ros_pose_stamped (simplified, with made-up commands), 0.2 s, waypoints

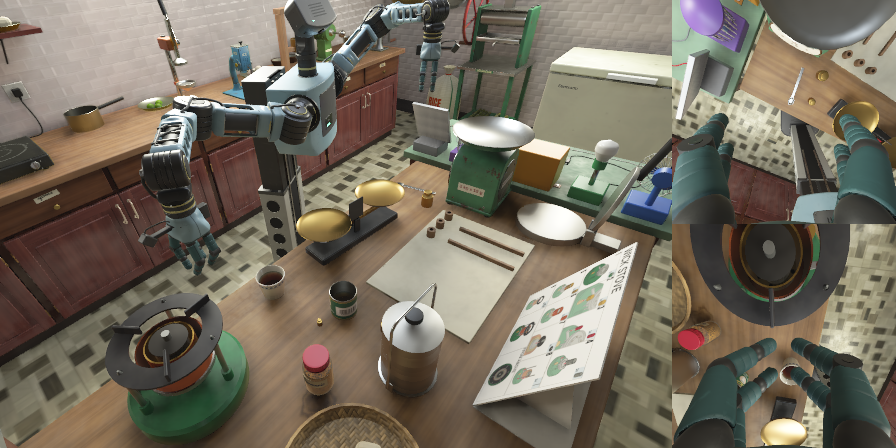R 4 -703 295, -1 -3 -100, -93 37 0, 14, tips 19 -15 131, 19 15 131, -19 15 131, -19 -15 131. L 435 183 418, 0 0 -100, 0 -100 0, 112, tips 19 66 131, 19 -66 131, -19 -66 131, -19 66 131. Base. Camera 449 -1170 815, -22 76 -61, 97 24 -5
right_pose: {position: {x: 0.0036, y: -0.7031, z: 0.2952}, orientation: {x: 0.562, y: -0.827, z: 0.009, w: 0.012}}
right_gripper: {position: 0.0141}
right_thumb: {thumb_x: 0.0186, thumb_y: -0.0152, thumb_z: 0.1309}
right_index: {index_x: 0.0186, index_y: 0.0151, index_z: 0.1309}
right_middle: {middle_x: -0.0186, middle_y: 0.0150, middle_z: 0.1309}
right_ring: {ring_x: -0.0186, ring_y: -0.0150, ring_z: 0.1307}
left_pose: {position: {x: 0.4346, y: 0.1833, z: 0.4184}, orientation: {x: -1.000, y: 0.000, z: 0.001, w: 0.001}}
left_gripper: {position: 0.1117}
left_thumb: {thumb_x: 0.0186, thumb_y: 0.0661, thumb_z: 0.1310}
left_index: {index_x: 0.0186, index_y: -0.0661, index_z: 0.1310}
left_middle: {middle_x: -0.0186, middle_y: -0.0661, middle_z: 0.1310}
left_ring: {ring_x: -0.0186, ring_y: 0.0661, ring_z: 0.1310}
base: {forward: 0.0000, left: 0.0000, turn_left: 0.000}

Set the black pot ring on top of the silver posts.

right_pose: {position: {x: 0.0026, y: -0.6836, z: 0.3037}, orientation: {x: 0.563, y: -0.827, z: 0.006, w: 0.009}}
right_gripper: {position: 0.0142}
right_thumb: {thumb_x: 0.0187, thumb_y: -0.0153, thumb_z: 0.1308}
right_index: {index_x: 0.0186, index_y: 0.0153, index_z: 0.1309}
right_middle: {middle_x: -0.0186, middle_y: 0.0149, middle_z: 0.1307}
right_ring: {ring_x: -0.0186, ring_y: -0.0144, ring_z: 0.1306}
left_pose: {position: {x: 0.4345, y: 0.1832, z: 0.4185}, orientation: {x: -1.000, y: 0.000, z: 0.001, w: 0.000}}
